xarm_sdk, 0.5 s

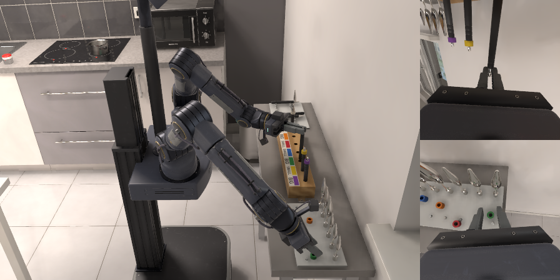R 501 -591 49, 60 11 -79, 18 -98 0, 30. L 518 -159 184, 87 -50 0, 50 87 -1, 8. Base. Camera 288 -1411 916, -7 85 -52, 100 5 -5
right.set_servo_cartesian([500.8, -590.8, 49.4, -179.7, -37.7, 10.3])
right.set_gripper_position(232)
left.set_servo_cartesian([518.1, -159.1, 183.7, -122.1, 89.5, -151.9])
left.set_gripper_position(65)
base.move(0.0, 0.0, 0.0)

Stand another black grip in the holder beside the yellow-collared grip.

right.set_servo_cartesian([500.9, -589.5, 27.6, -179.6, -38.1, 9.8])
left.set_servo_cartesian([518.8, -159.4, 141.8, -121.4, 89.5, -151.2])
left.set_gripper_position(3)
